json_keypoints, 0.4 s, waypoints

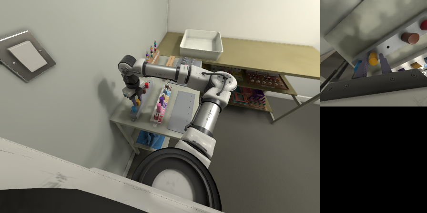R 592 254 73, 0 0 -100, 94 -35 0, 32. Camera 242 20 543, 59 16 -79, 27 -96 0
{"arm": {"points": [592.6, 254.0, 193.1, 567.9, 263.1, 73.2, 616.5, 245.0, 73.0]}}

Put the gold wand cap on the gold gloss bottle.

{"arm": {"points": [592.6, 253.9, 195.3, 573.7, 260.2, 75.3, 610.6, 247.8, 75.2]}}
